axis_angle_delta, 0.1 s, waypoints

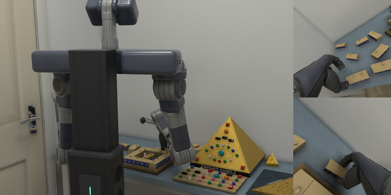R 526 -75 827, 0 0 -100, 99 -12 0, 30, tips 15 24 124, 24 69 125, 6 69 125, -10 40 64, -21 40 58. L 372 342 933, 0 0 -100, -100 0 0, 42, tips 14 -18 124, 24 -75 126, 6 -75 126, -10 -41 66, -22 -39 60. Base. Camera -1164 -520 1423, 94 30 -18, 30 -95 -2

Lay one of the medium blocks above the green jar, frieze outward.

right position: 0.0 -0.1 0.4; gripper: 1.5; thumb: 0.4 3.1 -1.1; index: -0.2 -1.7 -0.5; middle: 0.0 -1.6 -0.6; ring: 0.0 0.0 -0.4; little: 0.1 0.0 -0.2
left position: 0.0 0.1 0.0; rotation: 0.71 -0.50 -0.50 0.4; gripper: 4.2; thumb: 0.0 0.0 0.0; index: 0.0 0.1 0.0; middle: 0.0 0.1 0.0; ring: 0.0 0.0 0.0; little: 0.0 0.0 0.0
base: 0.0 0.0 0.0
